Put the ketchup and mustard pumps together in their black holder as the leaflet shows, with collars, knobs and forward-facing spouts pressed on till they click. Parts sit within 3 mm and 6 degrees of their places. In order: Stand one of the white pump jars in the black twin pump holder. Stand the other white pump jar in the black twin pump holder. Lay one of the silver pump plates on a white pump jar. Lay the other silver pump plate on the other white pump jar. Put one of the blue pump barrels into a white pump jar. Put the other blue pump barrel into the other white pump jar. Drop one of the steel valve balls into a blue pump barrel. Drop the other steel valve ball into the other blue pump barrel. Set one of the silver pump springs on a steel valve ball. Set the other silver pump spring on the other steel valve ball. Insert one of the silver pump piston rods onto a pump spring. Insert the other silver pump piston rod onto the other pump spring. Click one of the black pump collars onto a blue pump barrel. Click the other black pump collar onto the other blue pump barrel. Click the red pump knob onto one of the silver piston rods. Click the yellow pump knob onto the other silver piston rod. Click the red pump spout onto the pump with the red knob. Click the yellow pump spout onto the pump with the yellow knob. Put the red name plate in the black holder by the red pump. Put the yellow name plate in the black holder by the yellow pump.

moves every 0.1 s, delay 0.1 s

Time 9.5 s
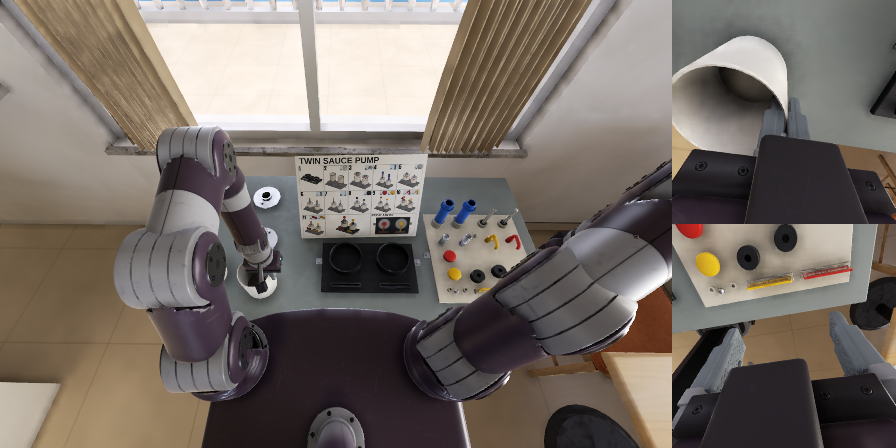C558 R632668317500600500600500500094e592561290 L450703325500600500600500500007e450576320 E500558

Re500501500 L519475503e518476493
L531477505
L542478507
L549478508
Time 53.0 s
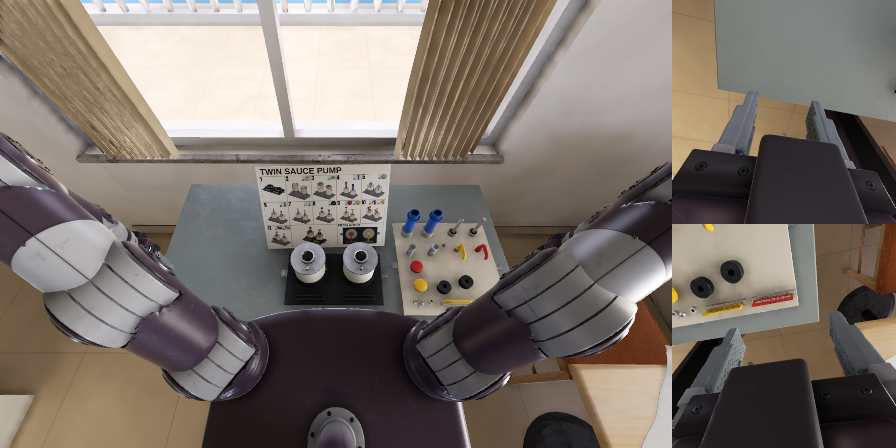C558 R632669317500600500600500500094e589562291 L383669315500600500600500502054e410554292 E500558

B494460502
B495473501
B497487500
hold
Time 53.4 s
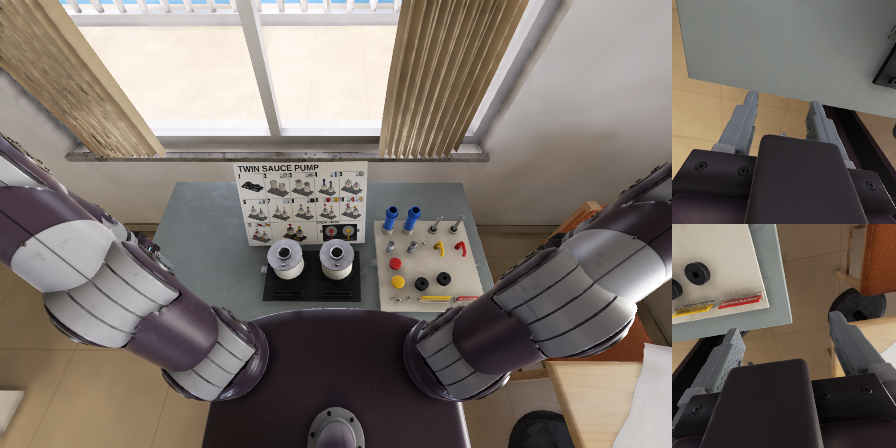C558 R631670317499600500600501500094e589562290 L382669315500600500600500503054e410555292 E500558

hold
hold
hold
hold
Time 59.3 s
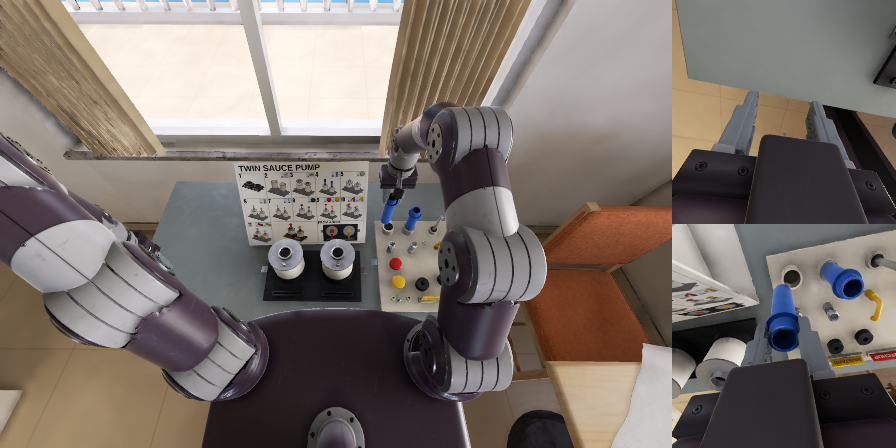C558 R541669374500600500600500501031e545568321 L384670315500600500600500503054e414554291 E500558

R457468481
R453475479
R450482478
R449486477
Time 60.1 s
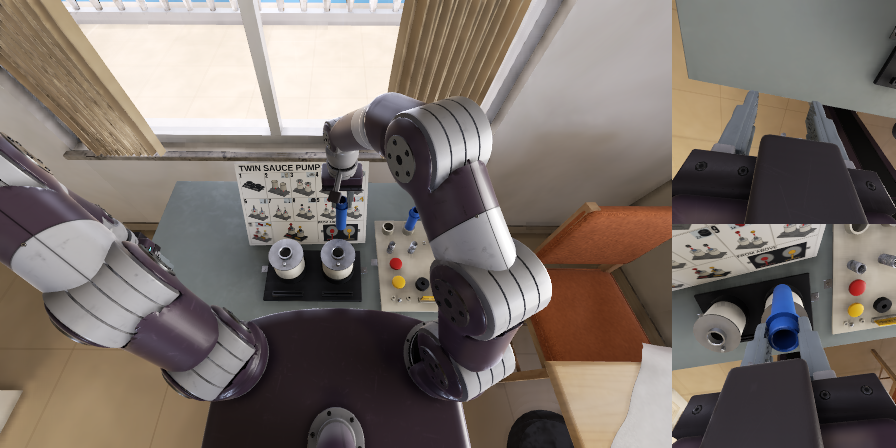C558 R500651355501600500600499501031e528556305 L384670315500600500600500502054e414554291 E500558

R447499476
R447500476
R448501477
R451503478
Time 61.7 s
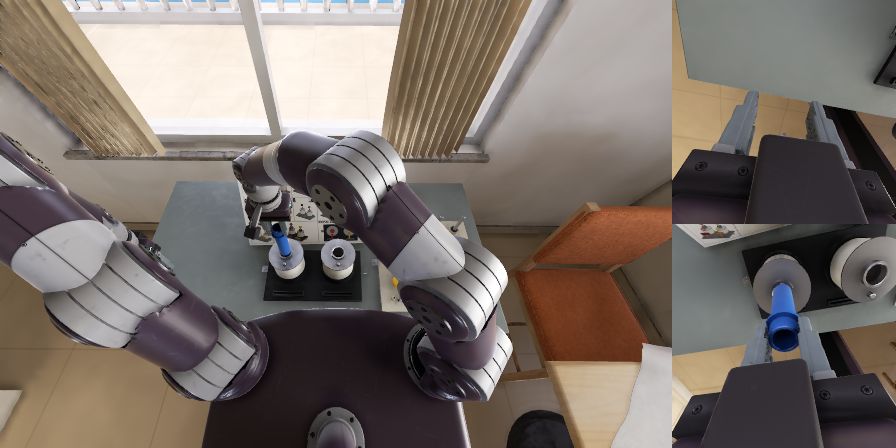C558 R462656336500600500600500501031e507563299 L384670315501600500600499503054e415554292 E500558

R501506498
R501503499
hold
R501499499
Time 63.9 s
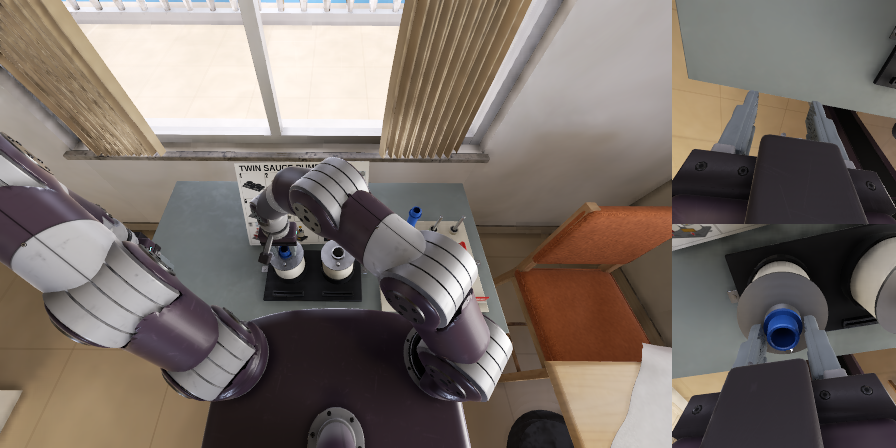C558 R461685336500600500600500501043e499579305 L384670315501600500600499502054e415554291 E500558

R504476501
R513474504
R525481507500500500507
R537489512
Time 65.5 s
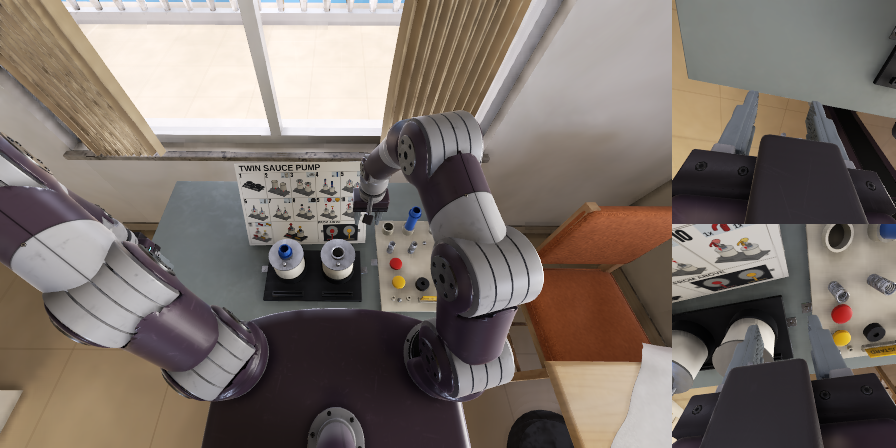C558 R523678360499600500600501501050e535568317 L384670315501600500600499503054e414554291 E500558

R552503518
R553503518
R553503518
R551502518
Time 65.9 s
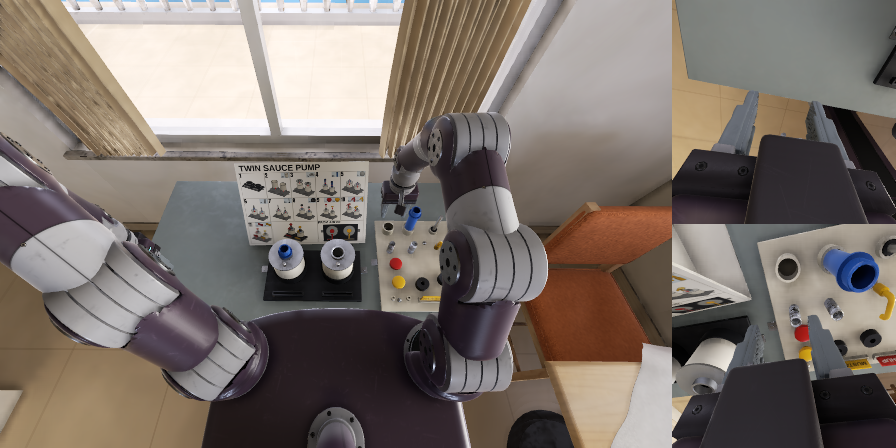C558 R546679369499600500600501501050e546571322 L384670315501600500600499503054e414554291 E500558

R547502517
R538502514
R527501509
R515500505
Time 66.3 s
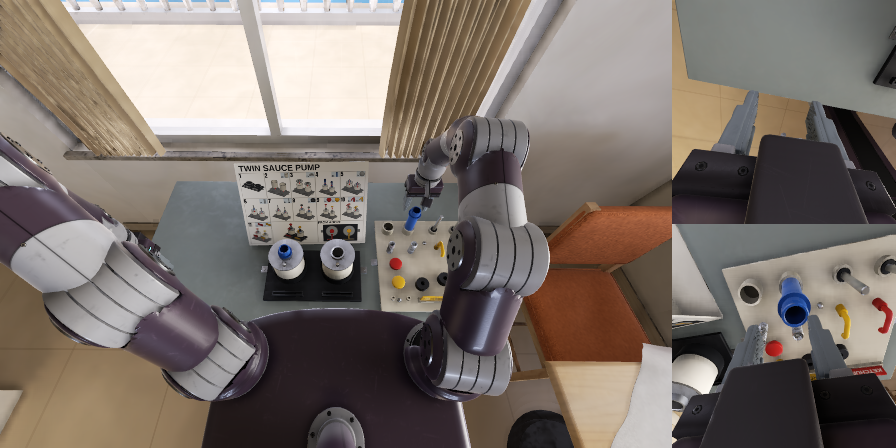C558 R562680375499600500600501501050e557576325 L384670315500600500600500502054e414554291 E500558

hold
hold
hold
hold
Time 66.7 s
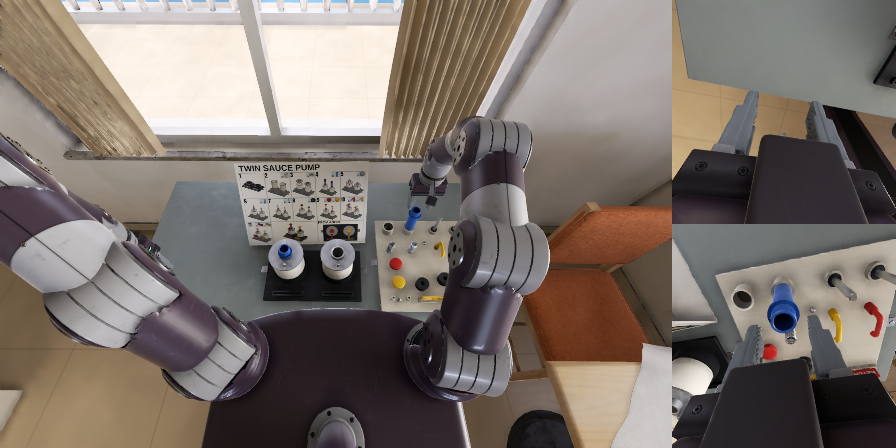C558 R566680376500600500600500501050e559577326 L384670315500600500600500503054e414554291 E500558

R501509498
R501519498
R500522498
R500518499500500500500
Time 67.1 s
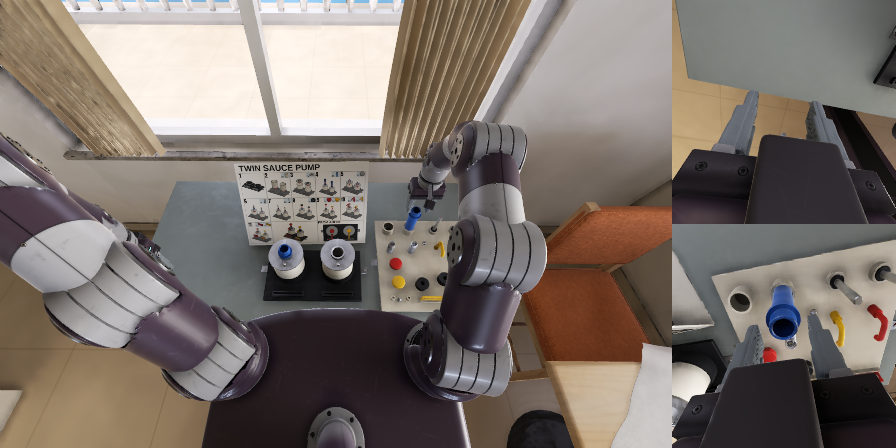C558 R566685376500600500600500501050e559579327 L384670315500600500600500502054e414554291 E500558

R500510499
hold
hold
R501499499500500500460
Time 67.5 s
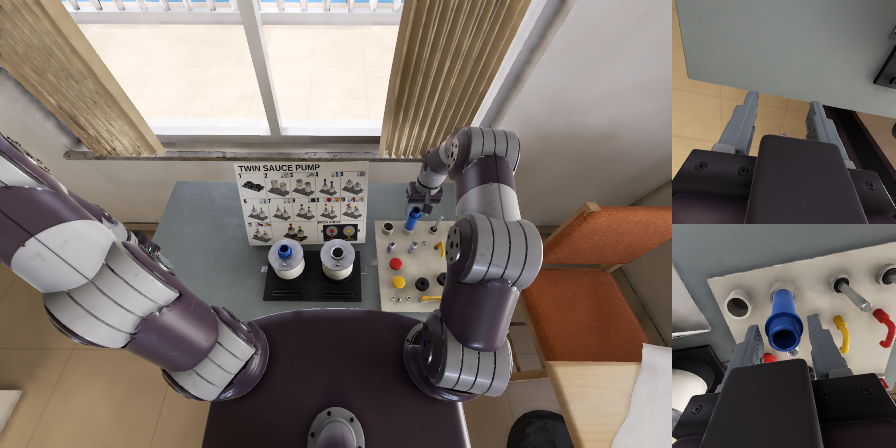C558 R565689376500600500600500501050e559583328 L384670315500600500600500503054e414554291 E500558

R501499499500500500460
R501500499500500500460
R500500499500500500490
R500500499500500500490
R501500499500500500490
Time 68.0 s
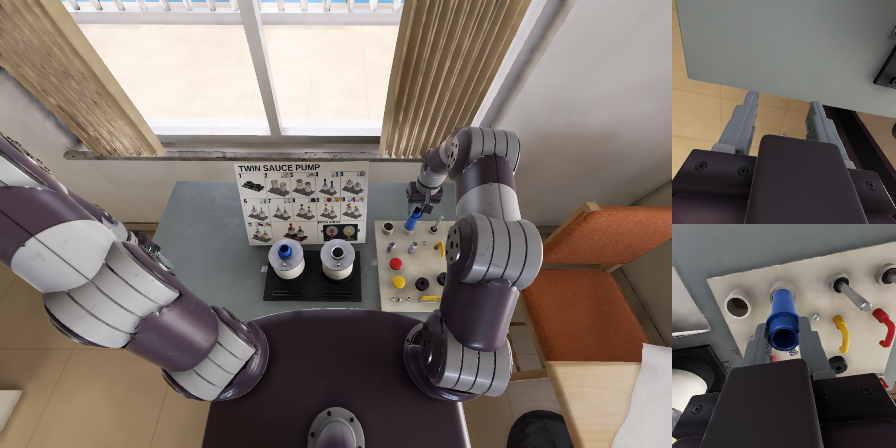C558 R566689376500600500600500501031e559583329 L384670315500600500600500502054e414554291 E500558

hold
hold
hold
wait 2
R501490499
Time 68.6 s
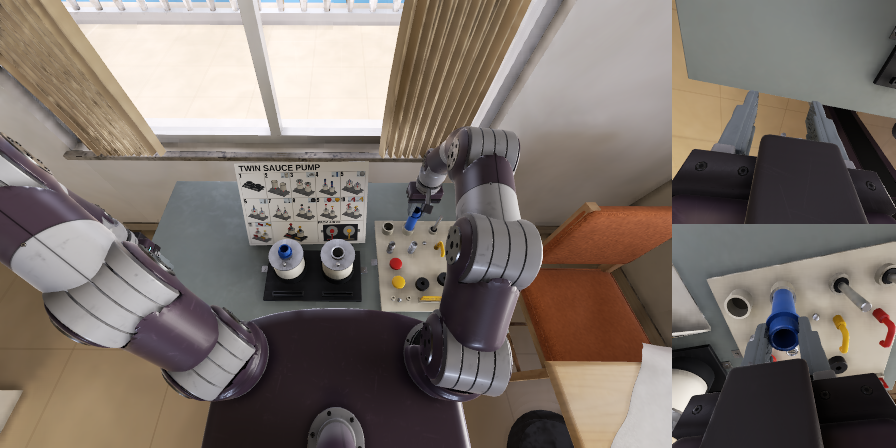C558 R566689376500600500600500501031e559583329 L384670315500600500600500502054e414554291 E500558

R501479499
R500470499
R497468497
R489473492
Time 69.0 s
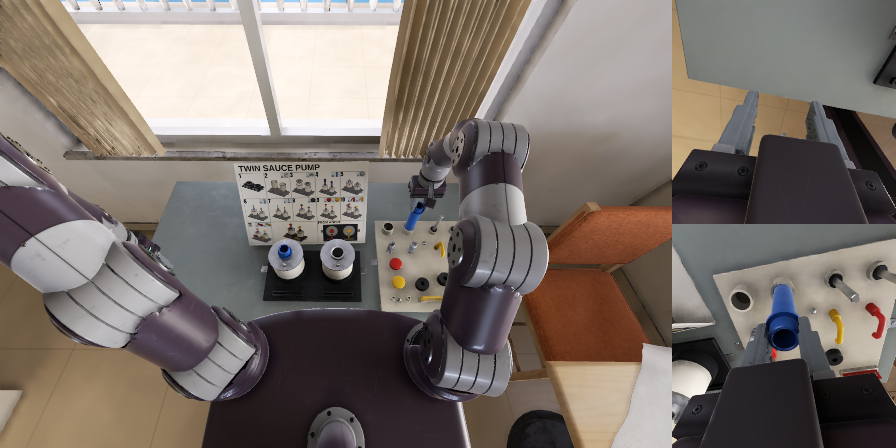C558 R565680376500600500600500501031e558578326 L384670315500600500600500503054e414554291 E500558

R479479487
R468481480
R460479476
R456479473
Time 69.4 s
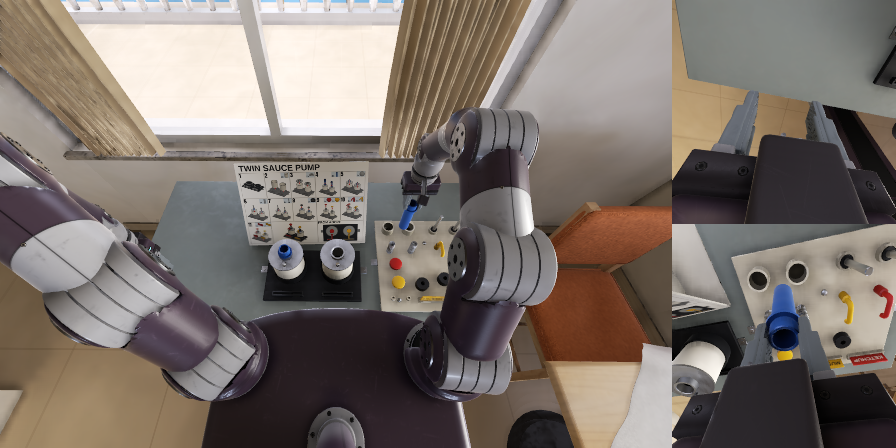C558 R555672370501600500600499501031e553569320 L384670315500600500600500502054e414554291 E500558

R455479472
R456479472
R456479473
R456479473
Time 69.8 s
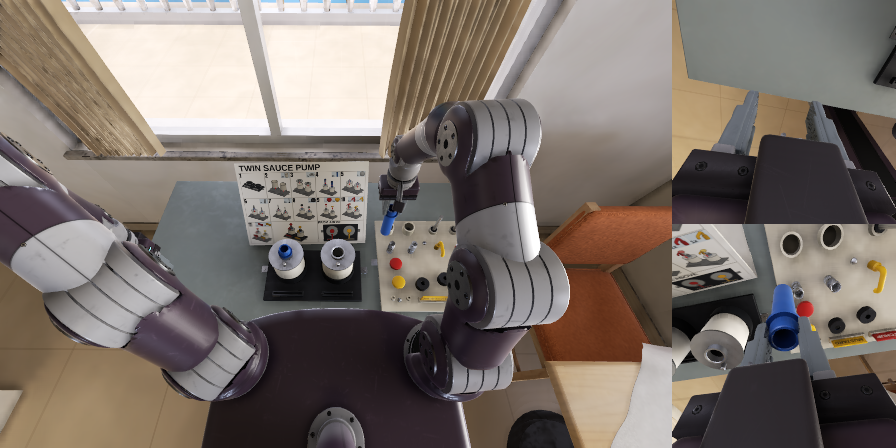C558 R537663358501600500600499501031e544559311 L384670315501600500600500502054e414554291 E500558

R456479473500500501500
R456480472
R456481472
R457485473
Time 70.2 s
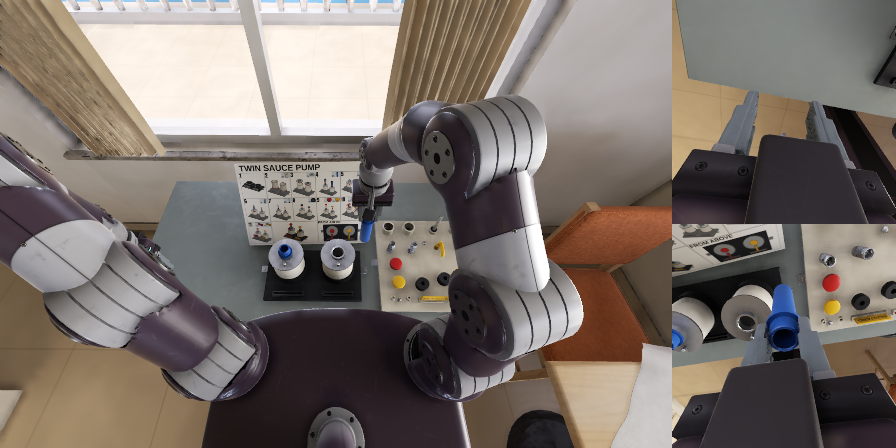C558 R519655347501600501600499501031e536552300 L384670315501600500600500502054e414554291 E500558

R459490474
R466496478
R476499484
R488500492
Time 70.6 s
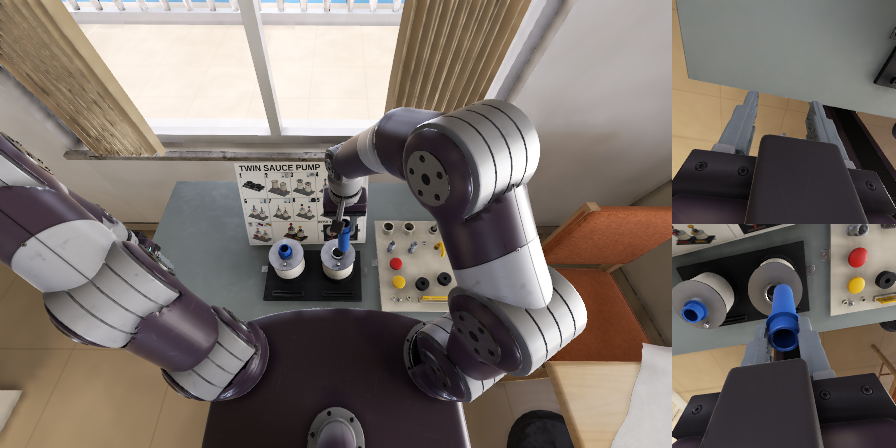C558 R505652338501600500600499501031e530549294 L384670315501600500600500502054e414554292 E500558

R496500497
hold
hold
R500507500
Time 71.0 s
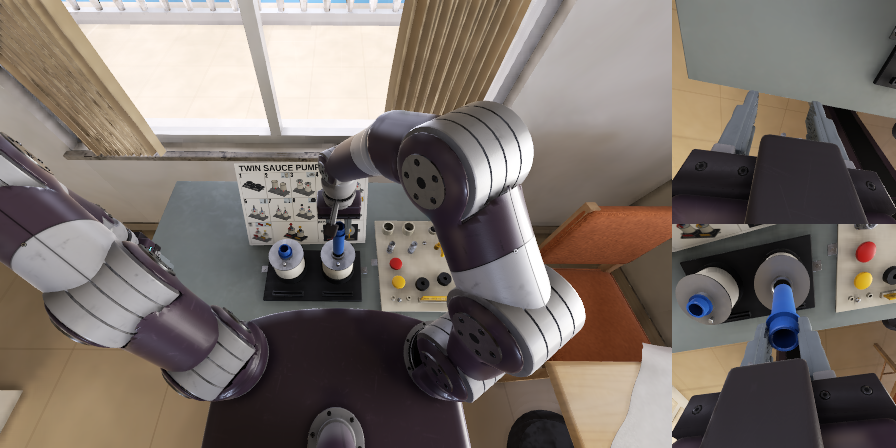C558 R501652336500600500600500501031e529550293 L384670315500600500600500502054e414554291 E500558

R499515501
R500516500
R501511500
hold
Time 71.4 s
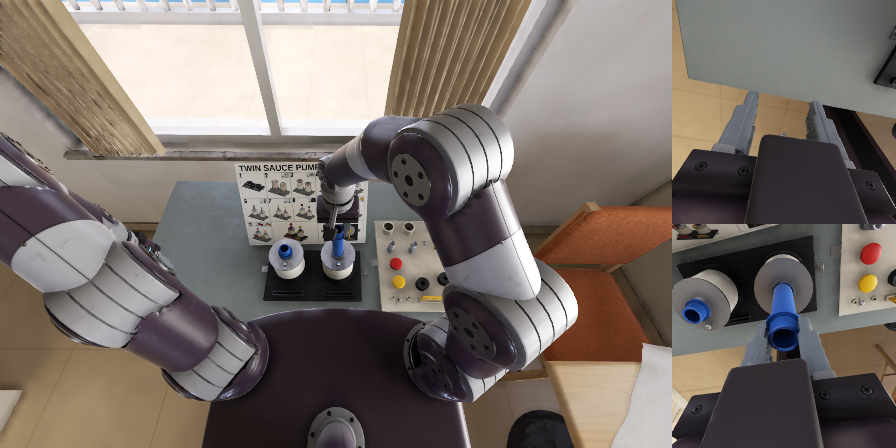C558 R501658337500600500600500501031e527552296 L384670315501600500600499503054e414554291 E500558

R501501498
hold
hold
R501509499
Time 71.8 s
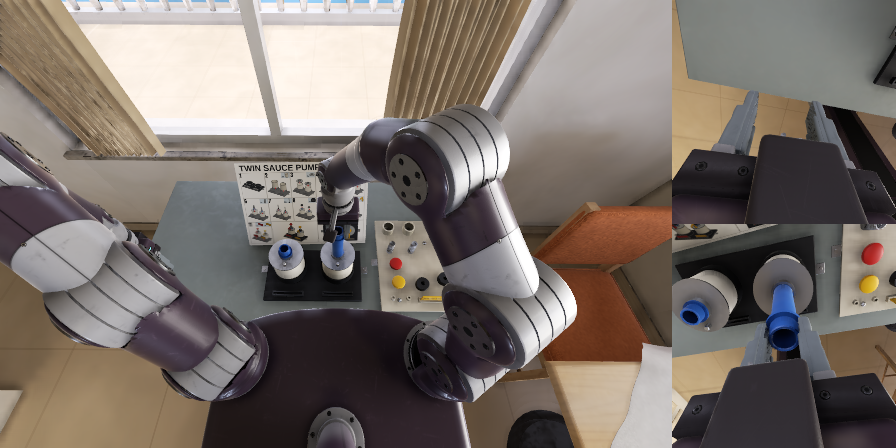C558 R501659337500600500600500501031e527553296 L384670315500600500600500502054e414554292 E500558

R501520499
R501527499
R501528499
R501529498
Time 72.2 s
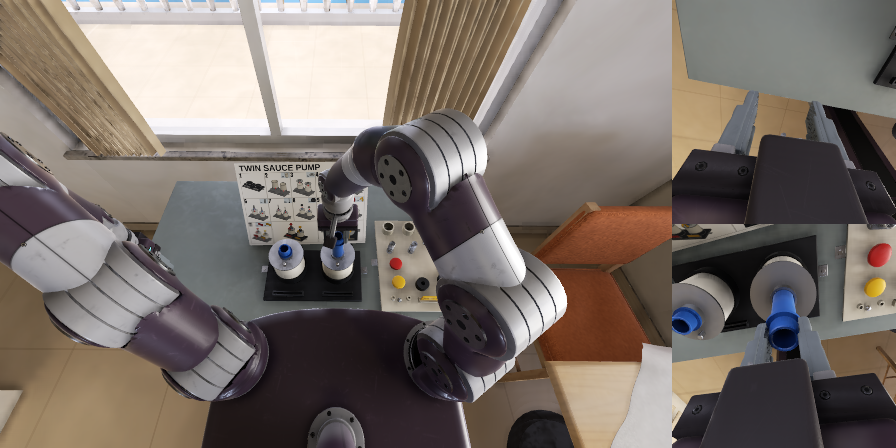C558 R501667337501600500600499501031e525556300 L384670315500600500600500502054e414554291 E500558

R501529498
R502528497
R502526498
R501520498
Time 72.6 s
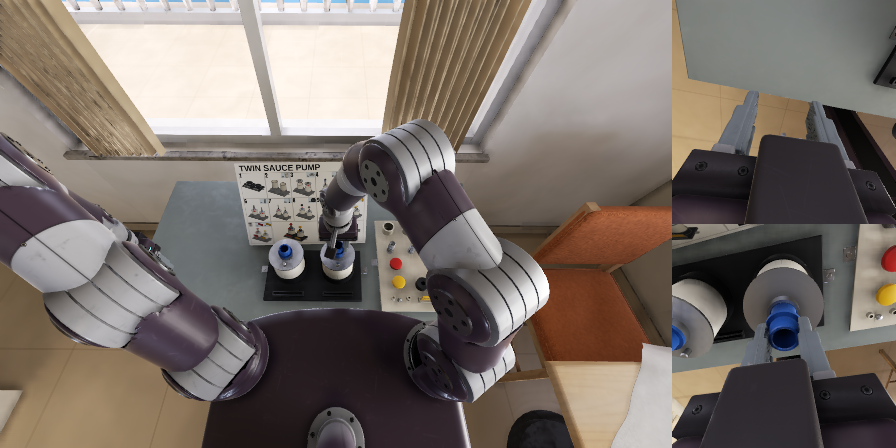C558 R501680337500600500600500501031e521563305 L384670315500600500600500502054e414554291 E500558

R501513498500500500512
R501506499
hold
R501499499
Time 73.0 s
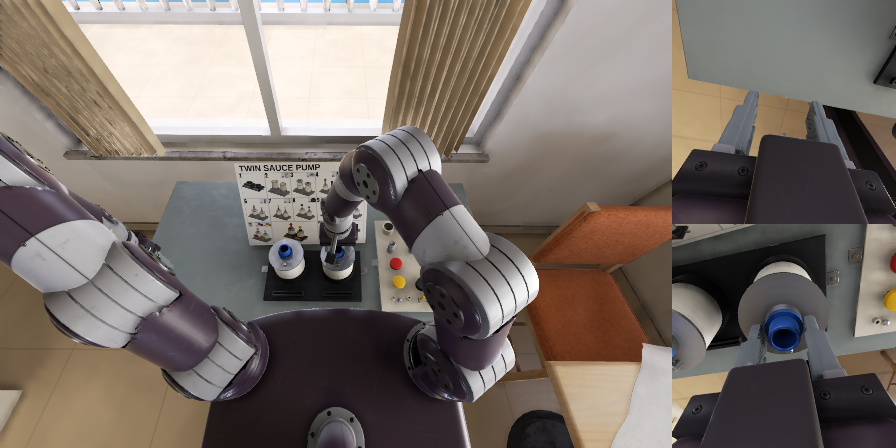C558 R501685337501600500600499501043e519568308 L384670315501600500600500502054e414554291 E500558

hold
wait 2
R501487499
R503476499500498500500
R512474495500492500500
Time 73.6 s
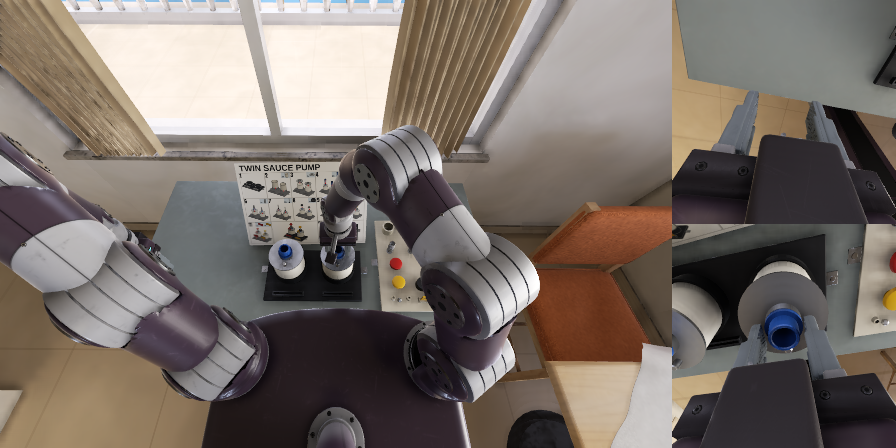C558 R501683336500600500600500501043e520567307 L384670315501600500600499502054e414554291 E500558

R523480492500485500500
R535493488499477500500
R542506486499471500481
R545517484500469500500
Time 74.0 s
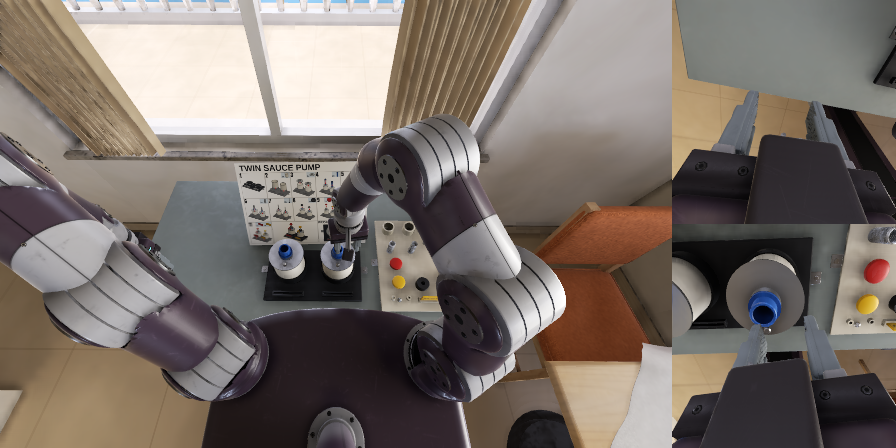C558 R509676334500600500598500521043e527560303 L384670315501600500600499503054e414554292 E500558

R545523484500469500500
R545526483500469500500
R545527483500468500500
R545528484500469499500
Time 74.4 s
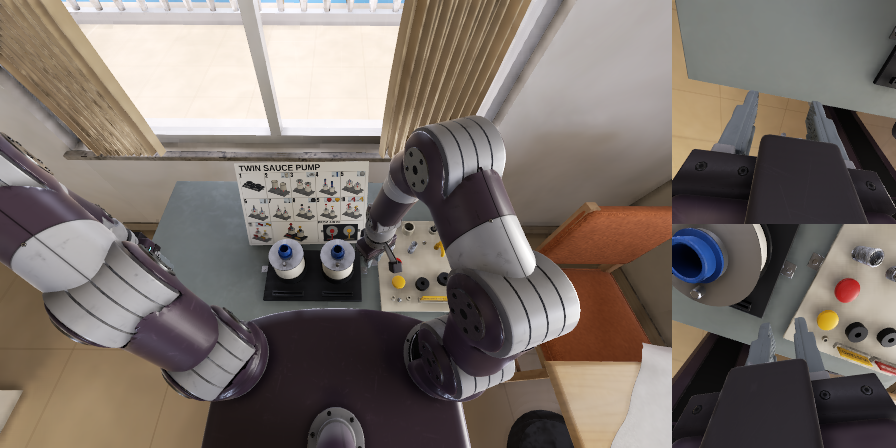C558 R525683329499600500582501557024e535562306 L384670315501600500600499503054e414554292 E500558

R545528484500469499500e528521512 Le499500500
R544527484501469500500e532523505 Le499500500
R542526483501470500500e533525494 Le499500500
R534526480500470500500e528527483 Le499500500
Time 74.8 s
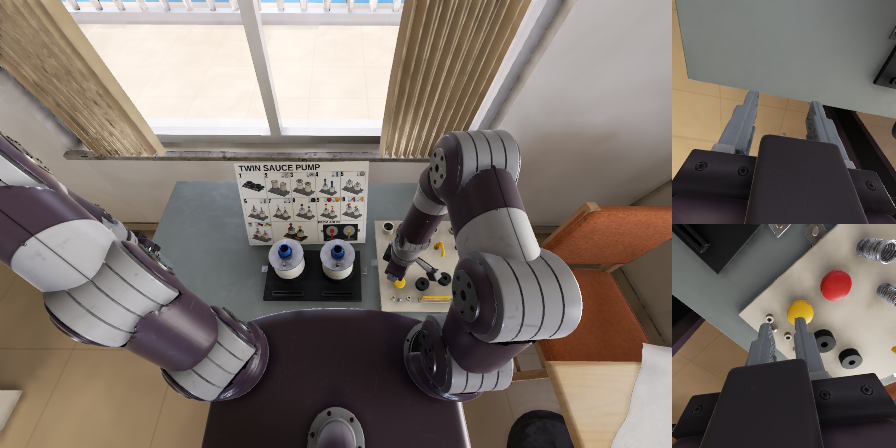C558 R545696322500600500545500589024e547571312 L384670315501600500600499503054e414554292 E500558

R525525479500471500500e520527473 Le499500500
R512520480501477500500e508522471 Le499500500
R502514483501484500500e500516474 Le499500500
R499507490500491500500e497509482 Le499500500
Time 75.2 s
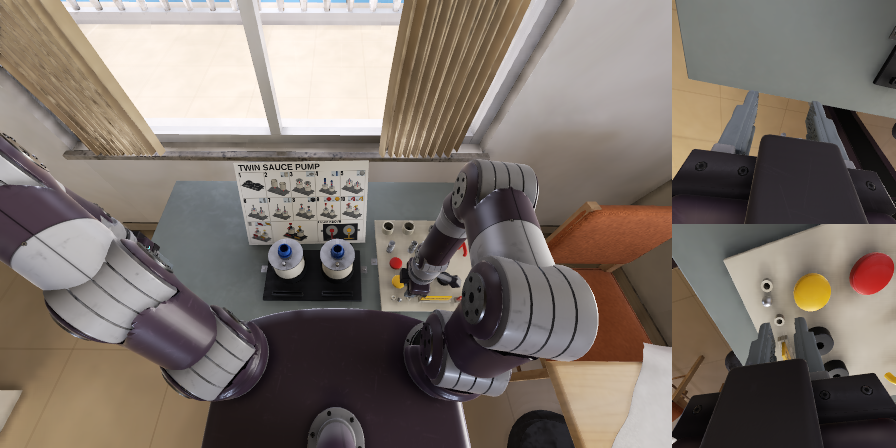C558 R556705315500600500510500599024e555580307 L383669315500600500600500503054e413553292 E500558

Re498504490
Re499500497
Re500501498
Re500501498
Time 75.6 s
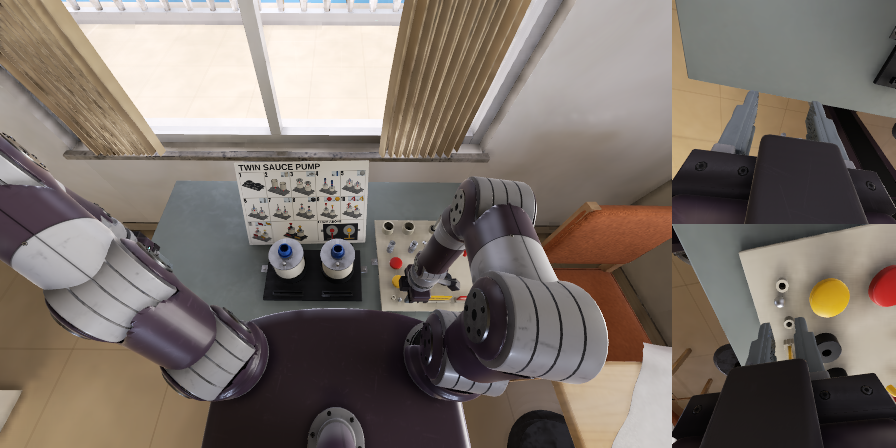C558 R556708312500600500499500600024e555583303 L384669315501600500600499502054e414553292 E500558

hold
hold
R495504498e497504508
R490509498e493507512
R491512498e494511512
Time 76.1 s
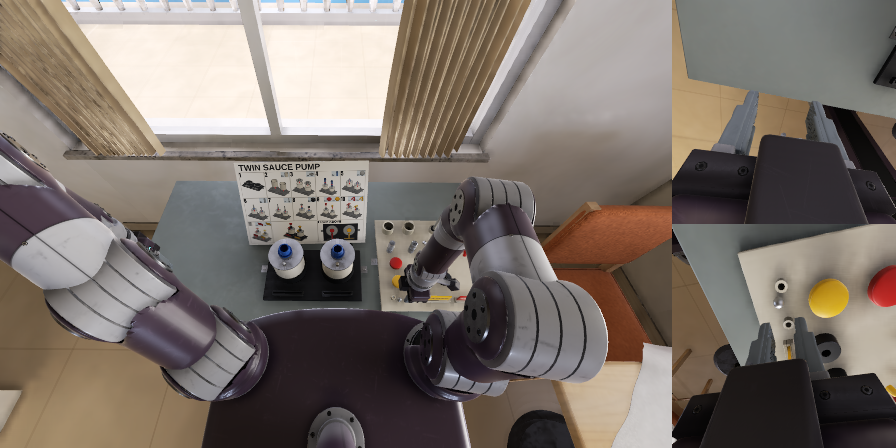C558 R555709312500600500499500600024e554583304 L384669315501600500600499502054e413553292 E500558

R497512498e498511512
R500512498e501511513
R501512499e501512511
R501512499
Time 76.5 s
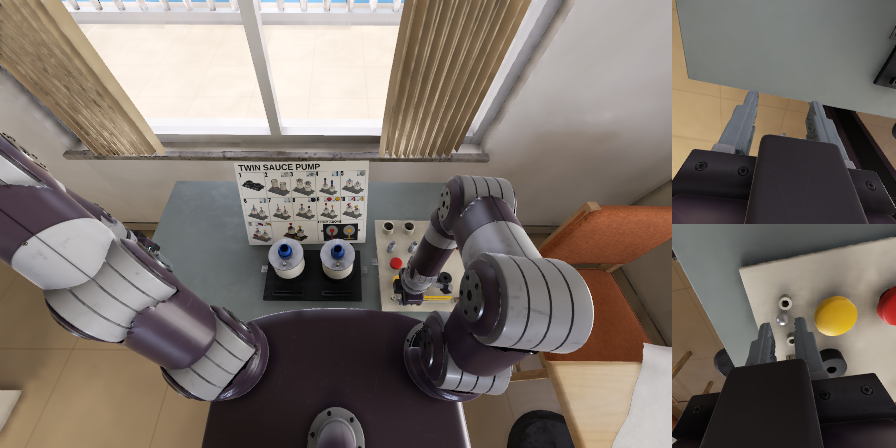C558 R552714312500600499499501600024e553588309 L384669315500600500600500502054e414553292 E500558

R501510499
R500506499
R500502499
hold
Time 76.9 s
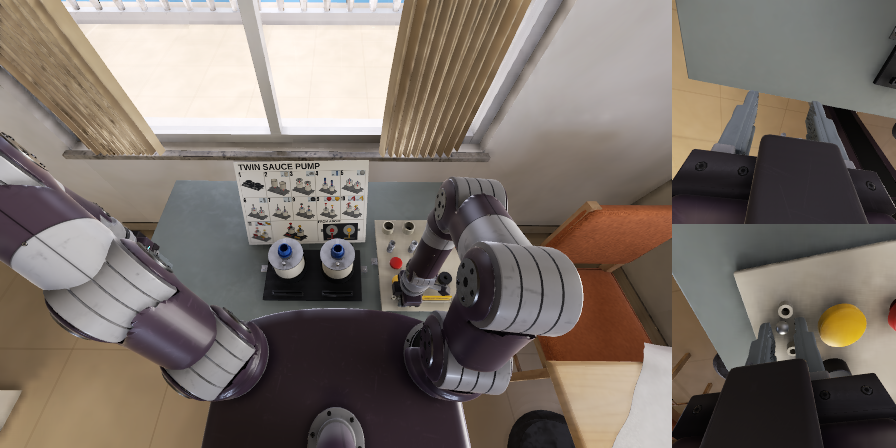C558 R552718312500600499499501600024e553592311 L384668315500600500600500502054e414553292 E500558

R501499499500500500476
hold
hold
hold
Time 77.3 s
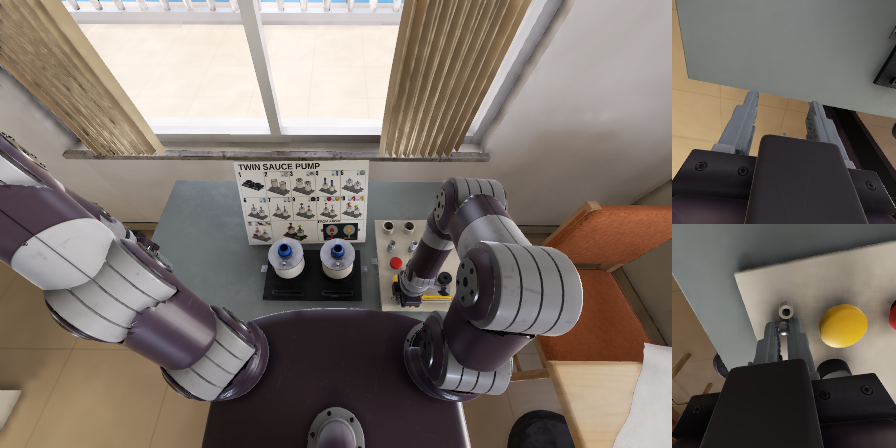C558 R552718312500600499499501600012e553592311 L384668315500600500600500502054e414553292 E500558

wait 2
R498488500501501500500
R494476501501503500500
R484469504500508500500e484469498 Le499500500
R474467507499513500500e475468505 Le499500500
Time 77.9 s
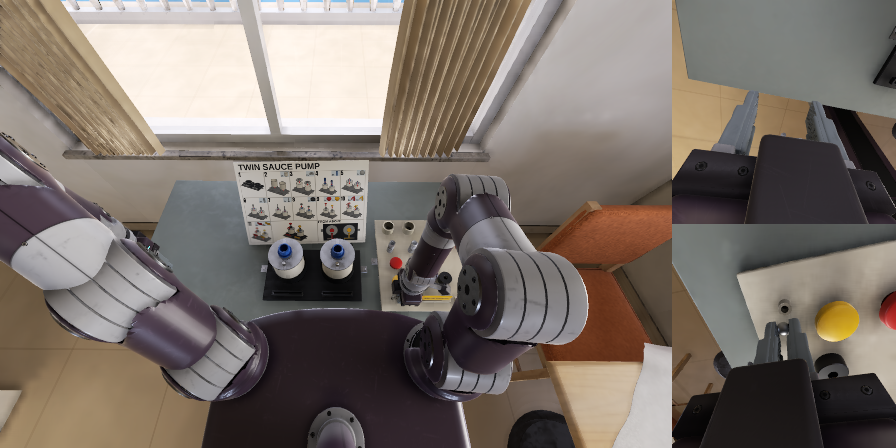C558 R552715312500600500500500600012e551587309 L384668315500600500600500502054e414553291 E500558

R466464509499517500500e469465506 Le500500500
R463462510500519501500e468463502 Le501500500
R462462511500520501500e470463499 Le501500500
R463461511500520501500
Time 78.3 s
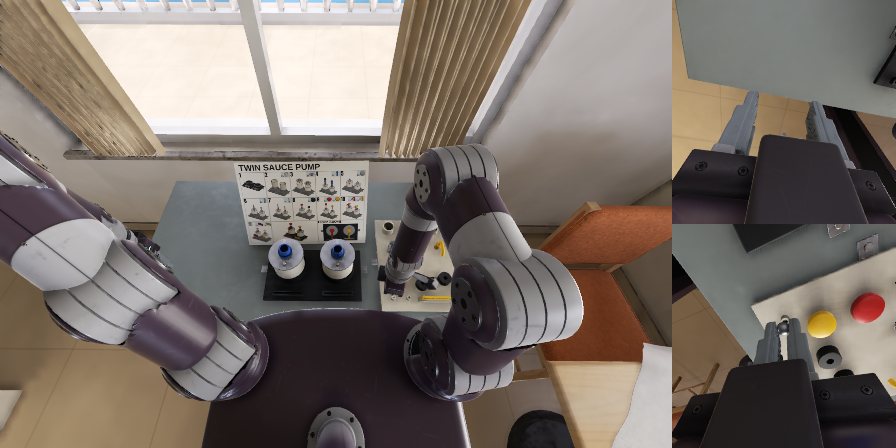C558 R538699315501600501523499597012e539573310 L384669315500600500600500502054e414554292 E500558

R463461510499519501500
R462461511499519500500
R458465512500521500500e481475481 Le501500500
R454471512500523500500
